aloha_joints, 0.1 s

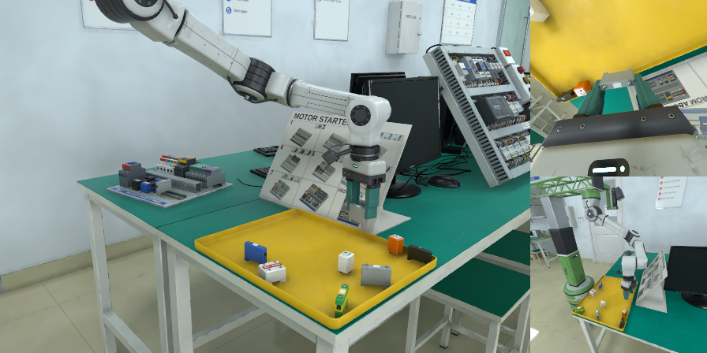R joints -6 61 93 77 -62 -81 -60, 714 -327 85, 1 -1 -100, 24 97 -1, 53. Torso joints 506. Base. Camera -68 -880 418, 63 73 -26, 75 -66 0
[-0.103, 1.066, 1.621, 1.352, -1.081, -1.407, -1.056, 0.56, 0.506, 0.000, 0.000, 0.000]

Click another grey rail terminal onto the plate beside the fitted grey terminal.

[-0.284, 1.089, 1.699, 1.562, -1.090, -1.448, -0.990, 0.46, 0.506, 0.000, 0.000, 0.000]
